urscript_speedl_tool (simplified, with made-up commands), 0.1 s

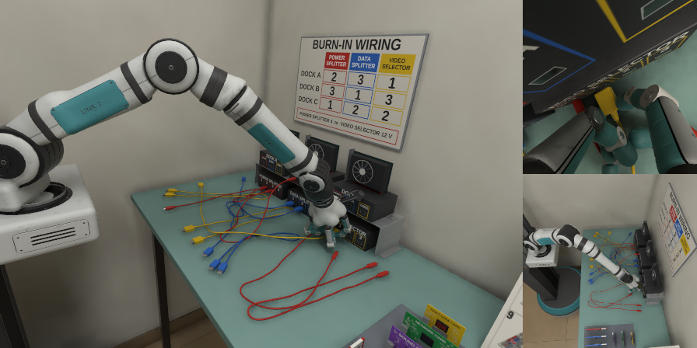R 248 479 783, 40 85 34, -65 53 -55, 38, tips 0 28 100, 15 4 142, 16 22 108, -16 22 108, -16 2 143. Base. Camera 1305, 2 36 93, 100 -6 0

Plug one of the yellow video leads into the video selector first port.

speedl(in_tool([0.000, 0.000, 0.000, 0.00, 0.00, 0.00]), a=5)
rq_move(192)
set_thumb([0.000, 0.000, 0.000])
set_index([0.000, 0.000, 0.000])
set_middle([0.000, 0.000, 0.000])
set_ring([0.000, 0.000, 0.000])
set_little([0.000, 0.000, 0.000])
set_base([0.000, 0.000, 0.00])
